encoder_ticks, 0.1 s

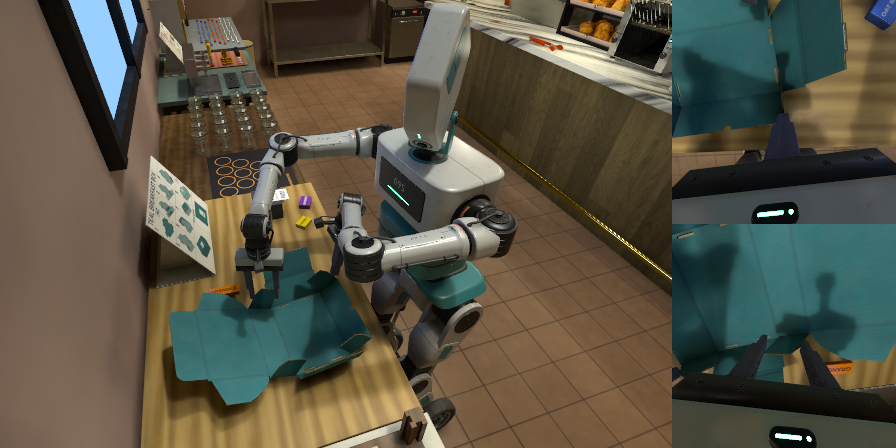R joints 91 21 -103 80 -88 77 -7, 522 -95 89, 2 0 -100, 91 -42 2, 62. L joints 89 -8 -104 108 -105 81 -65, 288 -94 80, 18 -1 -98, -5 -100 0, 0. Torso joints 367. Base. Camera 681 703 1008, -34 -69 -64, -90 44 0
3081,2287,875,2955,1047,2924,1973,62,3064,1960,865,3277,854,2971,1312,0,367,0,0,2048

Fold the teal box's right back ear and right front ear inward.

3088,2302,876,3007,1055,2935,2007,61,3091,1943,836,3289,784,2987,1360,0,367,0,0,2048
